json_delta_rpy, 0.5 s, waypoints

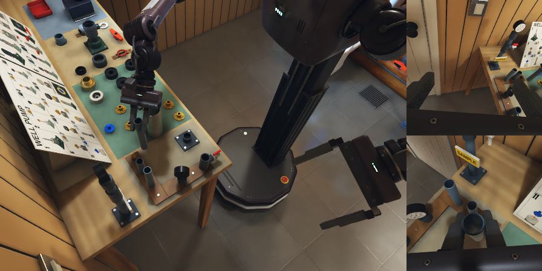R 610 -54 194, 47 47 -75, 71 -71 0, 24. L 447 399 451, 77 -30 -57, -26 -95 15, 110. Base. Camera 733 433 939, -32 -41 -85, -84 55 5

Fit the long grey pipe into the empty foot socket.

{"right": {"position": {"x": -147.1, "y": 22.7, "z": -0.5}, "rotation": {"roll": 0.5, "pitch": 0.0, "yaw": 7.0}, "grip": 0.00}, "left": {"position": {"x": -0.4, "y": -0.4, "z": 0.3}, "rotation": {"roll": 0.1, "pitch": -0.1, "yaw": 0.0}}}
